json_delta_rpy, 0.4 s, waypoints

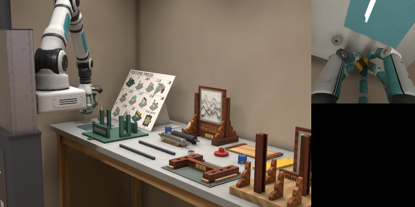R 391 390 64, 0 0 -100, -89 46 0, 18, tips 0 -20 147, 24 -8 144, 8 13 145, -8 13 145, -25 -7 144. Base. Camera -562 -1677 494, 55 82 -17, 83 -56 0

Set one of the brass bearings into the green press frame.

{"arm": {"position": {"x": 0.1, "y": -37.1, "z": 36.1}, "rotation": {"roll": 0.8, "pitch": 0.1, "yaw": -6.4}, "grip": 0.02, "thumb": {"thumb_x": 0.0, "thumb_y": 16.2, "thumb_z": -9.0}, "index": {"index_x": 13.5, "index_y": -3.9, "index_z": 1.5}, "middle": {"middle_x": -1.0, "middle_y": -10.1, "middle_z": -4.9}, "ring": {"ring_x": 1.1, "ring_y": -11.9, "ring_z": -5.1}, "little": {"little_x": -13.5, "little_y": -4.9, "little_z": 1.5}}}
